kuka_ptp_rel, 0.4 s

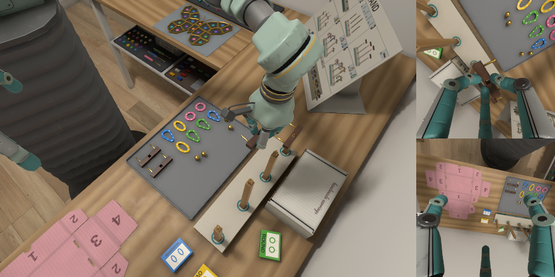R joints 106 10 -84 92 -116 122 132, 452 23 436, 0 0 -100, 0 100 0, 142, tips 0 -82 147, 71 41 147, -71 41 147. L joints 59 52 -51 76 112 -122 75, 533 435 197, -2 -1 -100, -96 -27 3, 18, tips 0 18 147, 13 -9 146, -14 -9 146. Torso joints 495. Base. Camera 742 191 690, -46 23 -86, 50 87 -3

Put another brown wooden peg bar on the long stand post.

R: PTP_REL {A1 -0.04, A2 -0.03, A3 0.05, A4 0.18, A5 -0.04, A6 -0.01, A7 0.22}
L: PTP_REL {A1 4.16, A2 -5.61, A3 1.92, A4 -11.69, A5 -5.01, A6 -0.46, A7 -3.65}
L: GRIP(3.1)
